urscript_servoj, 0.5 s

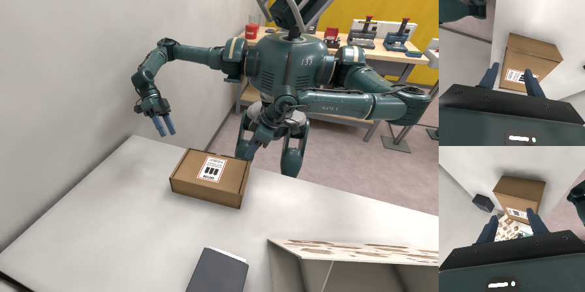R joints 78 100 -80 112 125 -54 -98, 410 -373 168, 45 57 -69, -85 3 -53, 60. L joints 97 16 -91 100 99 -69 -7, 404 -74 155, 0 -36 -93, 100 -1 1, 53. Torso joints 386. Base. Camera 935 -34 628, -72 -20 -66, -27 96 0
servoj([1.3676, 1.7382, -1.3932, 1.9596, 2.1875, -0.9414, -1.7052]) # right
rq_move(115) # right
servoj([1.6882, 0.2806, -1.5804, 1.7431, 1.7234, -1.2122, -0.1257]) # left
rq_move(131) # left
set_torso([0.386])
set_base([0.000, 0.000, 0.0000])

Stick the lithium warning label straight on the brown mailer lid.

servoj([1.3666, 1.7377, -1.3943, 1.9581, 2.1875, -0.9405, -1.7067]) # right
servoj([1.7078, 0.5177, -1.5344, 1.9196, 1.7782, -1.2769, -0.1793]) # left
rq_move(115) # left
